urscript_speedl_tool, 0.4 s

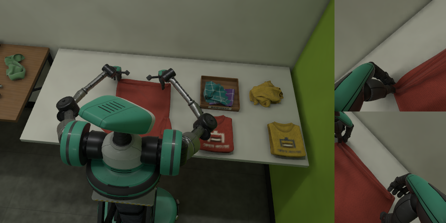R 0 1355 1143, -1 100 1, -16 -1 99, 50, tips 15 15 124, 21 80 125, 4 80 125, -13 80 122, -27 82 109. L -279 1439 1245, 0 100 0, -9 0 -100, 0, tips 15 -47 124, 23 -56 127, 8 -57 128, -12 -47 121, -28 -49 110. Base. Camera 2262, 2 82 57, 100 -2 0

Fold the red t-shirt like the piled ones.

speedl(in_tool([0.163, -0.092, 0.002, 0.02, -0.01, -0.17]), a=5) # right
rq_move(121) # right
set_thumb([0.000, 0.000, 0.000]) # right
set_index([0.000, 0.000, 0.000]) # right
set_middle([0.000, 0.000, 0.000]) # right
set_ring([0.000, 0.000, 0.000]) # right
set_little([0.000, 0.000, 0.000]) # right
speedl(in_tool([0.000, 0.000, 0.000, 0.00, 0.00, 0.00]), a=5) # left
rq_move(254) # left
set_thumb([0.000, 0.000, 0.000]) # left
set_index([0.000, 0.000, 0.000]) # left
set_middle([0.000, 0.000, 0.000]) # left
set_ring([0.000, 0.000, 0.000]) # left
set_little([0.000, 0.000, 0.000]) # left
set_base([0.000, 0.000, 0.000])
